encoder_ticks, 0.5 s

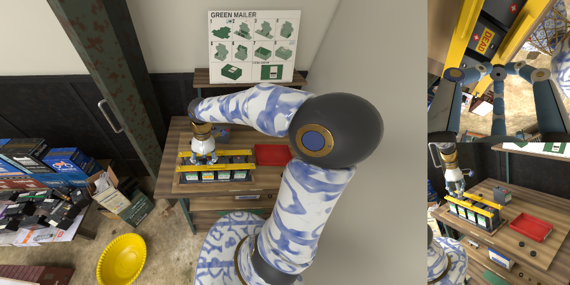R joints 23 13 56 114 -13 60 -142, 395 173 1024, 0 0 -100, -100 -2 0, 21, tips 0 -19 147, 16 9 146, -17 10 146. Torso joints 526. Base. Camera 19 148 1549, 67 -2 -74, -4 -100 0
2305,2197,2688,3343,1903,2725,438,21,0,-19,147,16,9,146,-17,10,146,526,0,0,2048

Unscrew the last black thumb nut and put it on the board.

2511,2071,2555,3430,2024,2703,410,6,0,-4,140,1,-2,137,-4,1,139,526,0,0,2048
